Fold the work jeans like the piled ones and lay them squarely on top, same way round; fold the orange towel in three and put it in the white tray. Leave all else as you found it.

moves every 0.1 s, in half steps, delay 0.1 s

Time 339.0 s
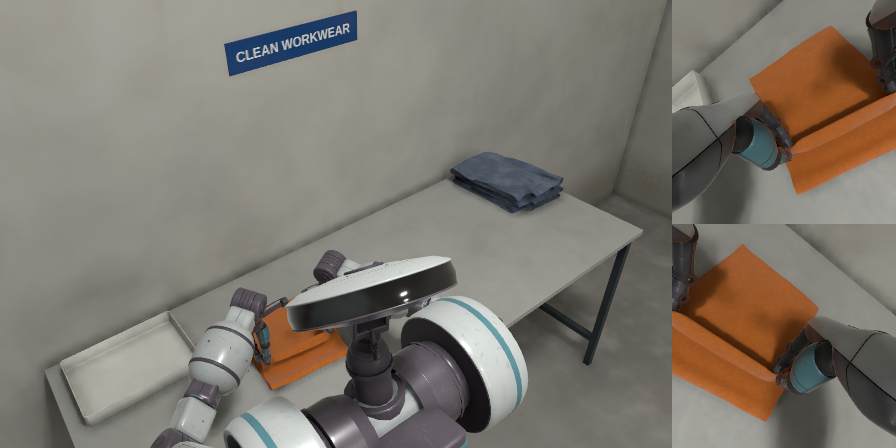C536 R483836570523592468452540578000t521547653i534562655m506565653e585786514 L435836540523592467548460422000t520453654i531434654m506436654e403788426

R494522510 L493522508
R495518507500500500500 L497516506499500498500
R498512505 L498512505
R499508503499500498500 L497508504
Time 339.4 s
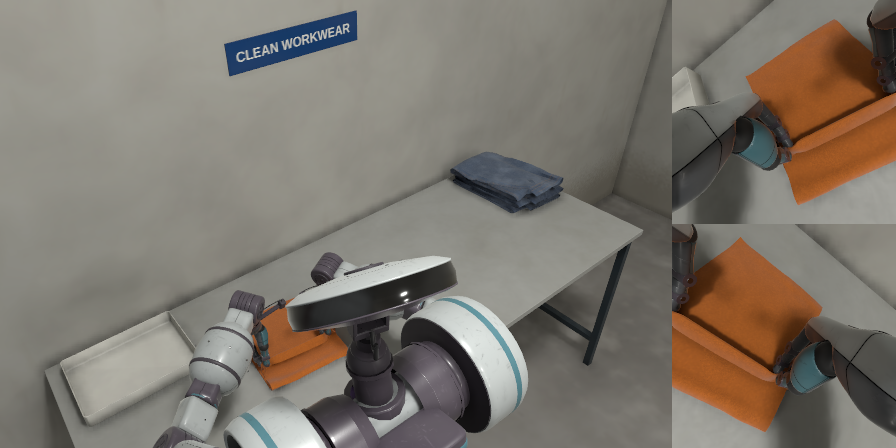C536 R482841572524591467452541578000t521547653i534562655m506565653e582787514 L434840541524591467548459422000t520453654i531434654m506436654e405788427

R501504502 L498504501
hold
hold
R499500503501500502500 L497502504e494494501
R495502507503500501500 L495502507501500502500e495492503
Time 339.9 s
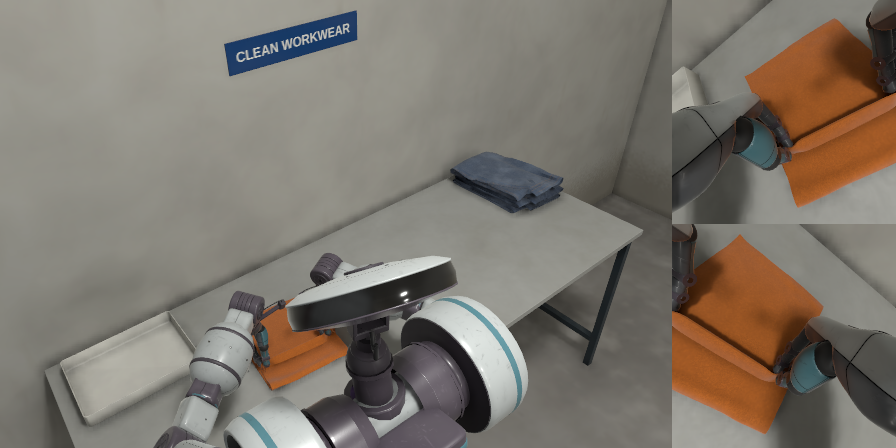C536 R482841573525591467452541578000t521547653i534562655m506565653e581787515 L434841542524591467548459422000t520453654i531434654m506436654e405788428

R493502513504500503500 L492502511504500503500
R492502514 L492502514504500503500
R493502513504500503500 L492502511
R494502510 L494500510503500501500
